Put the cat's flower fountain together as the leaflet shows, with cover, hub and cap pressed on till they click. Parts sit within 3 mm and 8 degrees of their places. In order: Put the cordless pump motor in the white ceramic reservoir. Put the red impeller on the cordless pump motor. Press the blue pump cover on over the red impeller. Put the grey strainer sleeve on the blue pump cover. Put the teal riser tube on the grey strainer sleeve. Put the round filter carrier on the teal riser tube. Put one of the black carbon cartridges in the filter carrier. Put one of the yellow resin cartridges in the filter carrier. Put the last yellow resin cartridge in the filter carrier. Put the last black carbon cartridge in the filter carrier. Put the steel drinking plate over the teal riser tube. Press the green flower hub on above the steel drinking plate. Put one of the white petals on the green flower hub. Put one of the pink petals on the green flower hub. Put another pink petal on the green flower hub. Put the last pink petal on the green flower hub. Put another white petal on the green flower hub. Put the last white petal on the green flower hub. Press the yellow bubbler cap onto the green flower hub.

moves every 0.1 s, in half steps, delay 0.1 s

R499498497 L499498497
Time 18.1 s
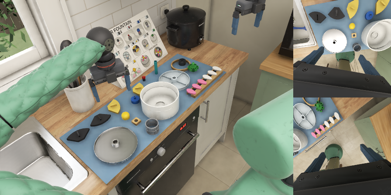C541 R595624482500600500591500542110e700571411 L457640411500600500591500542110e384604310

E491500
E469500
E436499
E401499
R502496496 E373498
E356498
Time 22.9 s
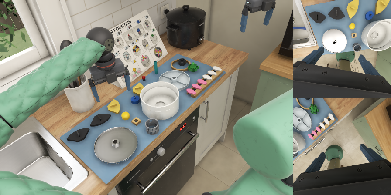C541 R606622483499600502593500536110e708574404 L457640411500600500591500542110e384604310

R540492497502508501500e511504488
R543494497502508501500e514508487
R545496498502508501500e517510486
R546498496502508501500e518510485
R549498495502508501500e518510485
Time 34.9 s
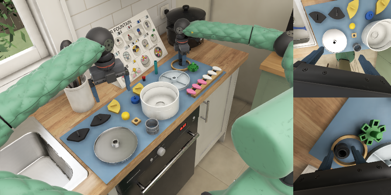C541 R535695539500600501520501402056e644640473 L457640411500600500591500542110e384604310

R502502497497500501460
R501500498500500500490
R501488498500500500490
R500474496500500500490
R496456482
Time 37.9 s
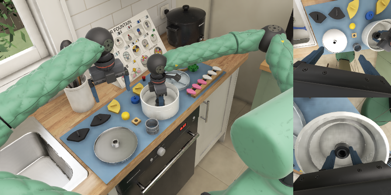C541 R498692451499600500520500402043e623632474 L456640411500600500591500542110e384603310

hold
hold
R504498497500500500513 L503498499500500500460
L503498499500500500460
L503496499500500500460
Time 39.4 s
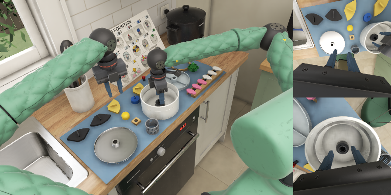C541 R499684452500600500523500403056e624630474 L458644418500600499591500542031e385604315

R553418564500440500500 L531550616502500501500
R568434579500424500500 L533554622e539510618
R575446588500416500500 L533558622e543512616
R575458591501412498500 L532558619e547520616
R574474590501412498500 L531558616e549526613
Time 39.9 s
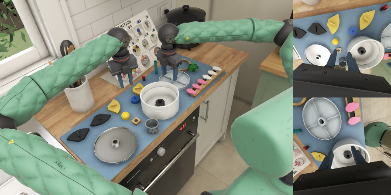C541 R514667471499600500574500433056e638626472 L465658448500600499591500542031e393604341

R573482590500410500500 L530560618
R575488591500408500500 L529560620
R575494588501410498500e542524494 L531560621e565540612
R569496585503416499500e536520493 L530558622e572540612
R563498576502424501500e528518495 L531554621e577544608
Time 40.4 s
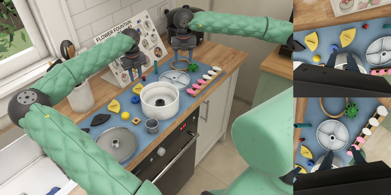C541 R533664495500600499600500506056e653631469 L473674479500600499591500542031e406611367

R546502553500444500500 L527548607e574548597
R528502532501464498500 L521542590e569544582
R511498513501482498500 L513534567
L507522541
L502510517
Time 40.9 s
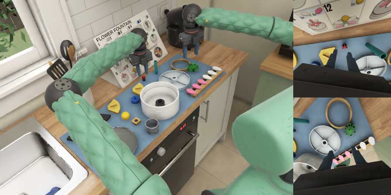C541 R541665506500600499591500542056e660633468 L479687504500600499591500542031e423620389

L498500503502498501500
hold
hold
hold
hold
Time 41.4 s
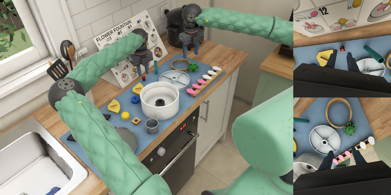C541 R541665506500600499591500542056e660633468 L479687505500600500590500543031e424620390

R497496496 L498496495
R496496495 L498494495
hold
hold
hold
L499500497501490498500
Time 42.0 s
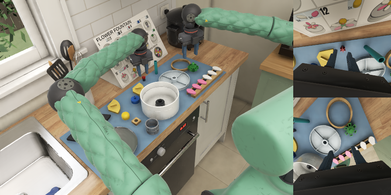C541 R541665505500600499591500542056e659633468 L479687504500600500590500543031e424620389

L498502499501478498500
L497508501500464500500
L497512501500456500500e517512519
L500520500500460500500e515516518
L500524500501470498500e512520516
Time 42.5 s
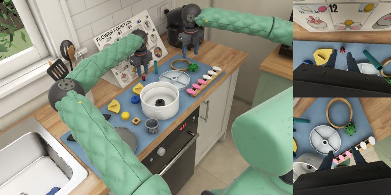C541 R541665506500600499591500542056e659633468 L478690505500600500576500565031e424620390

L498518499
L497504496500496500500
L499496497
hold
L499498497500500500469
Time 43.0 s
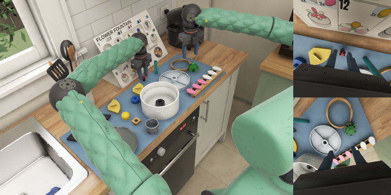C541 R541665506500600499591500542056e659633468 L478693505500600500570500572031e424621390

hold
hold
L499496497
L499494497
L499478497
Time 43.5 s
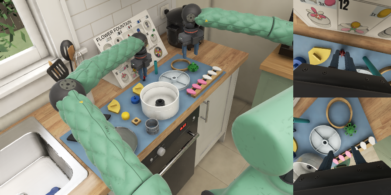C541 R541665506500600499591500542056e659633468 L478693505500600500570500572018e424621390

L500456496
L502426488500498500500
L507404476500494500500e508464493
L515406453500488500500e499456481
L522420432500482500500e490458474
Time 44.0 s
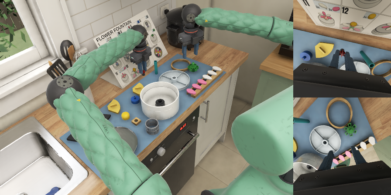C541 R541665506500600499591500542056e659633468 L479678502500600500567500574018e423611386

L528442413500476500500e477468464
L534456400498472499500e472470459
L534474395498470499500e472476459
L536488392498470499500e472480459
L537510393498470499500e474490465
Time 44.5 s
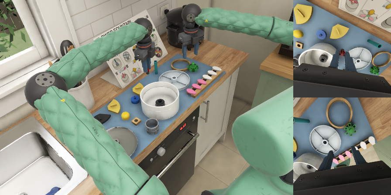C541 R541665505500600499591500542056e659633468 L487666479500600501549500587018e415601373

L537526393498470499500e474498469
L534544402498474499500e478506478
L531554412498476499500e481512485
L523556430498482499500e487518495
L516548452500488500500
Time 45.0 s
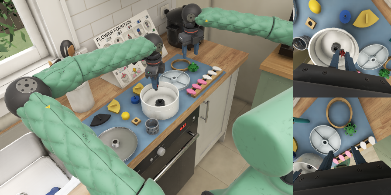C541 R541665505500600499591500542056e659633468 L496674457500600500529500596018e410599365

L508528474500494500500
L503510490
hold
hold
L501504498
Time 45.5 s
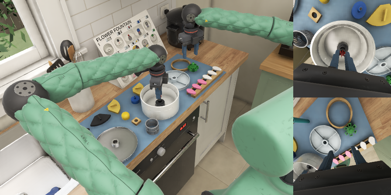C541 R541665506500600499591500542056e659633468 L498681451500600500524500597018e409601365

L503514499501500498500
L503522499
L501522498
L499522497
L499522497
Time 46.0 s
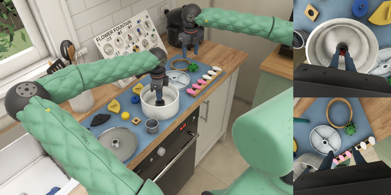C541 R541665506500600499591500542056e659633468 L499685451501600500524500597018e409603366

L499514497
L499504497
hold
hold
L499496497500500500538
hold
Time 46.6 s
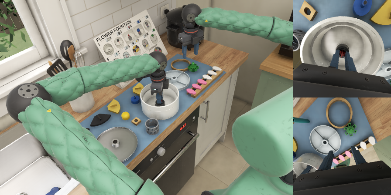C541 R541665506500600499591500542056e659633468 L499689451501600500524500597018e408605367

hold
hold
hold
hold
L499494497
L497476498e503496502
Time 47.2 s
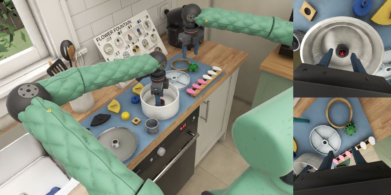C541 R541665506500600499591500542056e659633468 L499689451501600500524500597056e408605367

L490456501502506501500e502488497
L475438507502516501500e497490489
L461434512500524500500e489502487
L440436521500536500500e484510484
L427444528500546500500e481514485
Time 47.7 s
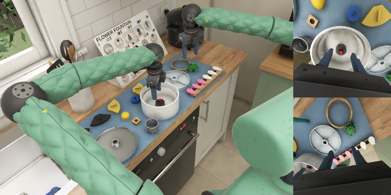C541 R541665505500600499591500542056e659634468 L494678453500600501533499594056e407602363

L418454532500552500500e480520486
L418470532500550500500e482528492
L424492529500548500500e483534497
L432516524500544500500
L451554518502532501500
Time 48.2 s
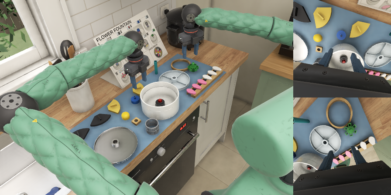C541 R541665506500600499591500542056e659634468 L475669461501600500569499572056e402605357

L468578512502520501500
L485578503e496542519
L494558499e501532519
L502526497
L500508496
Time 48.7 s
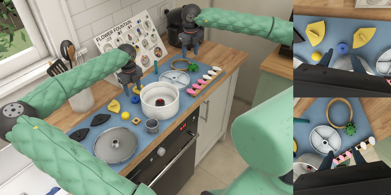C541 R541665506500600499591500542056e659633468 L467685464501600500580499560056e398614358

hold
hold
hold
hold
L501498498
hold
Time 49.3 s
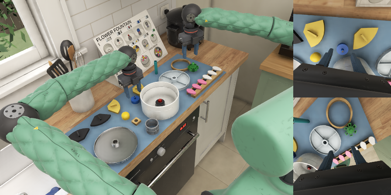C541 R541665506500600499591500542056e659633468 L467687464501600500580499560056e398615358

hold
hold
L501518498
L501538498
L501548498499502502500
L501542498
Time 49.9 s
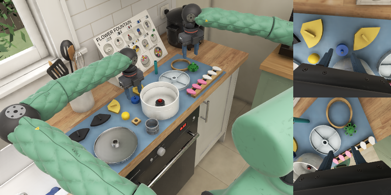C541 R541665505500600499591500542056e660633468 L468691464501600500580499560056e398618359

L502526497500500500500e504516514
L500508496
hold
hold
L499498497500500500460
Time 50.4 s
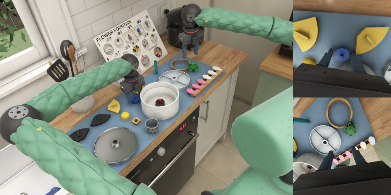C541 R541665505500600499591500542056e660633468 L468697464500600500580500559056e398619360

L498498499500500500460
L499498497500500500460
L499498497500500500460
L499498497500500500490
L499496497500500500490
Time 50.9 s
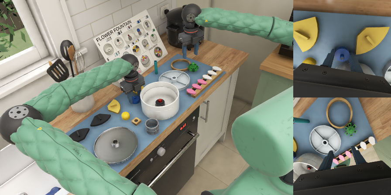C541 R541665506500600499591500542056e659633468 L468697464500600500580500559043e398620360

L499492497500500500490
L499470497
L499442497
L502412497e508470498
L508396493e513460498
L526396487e517460503
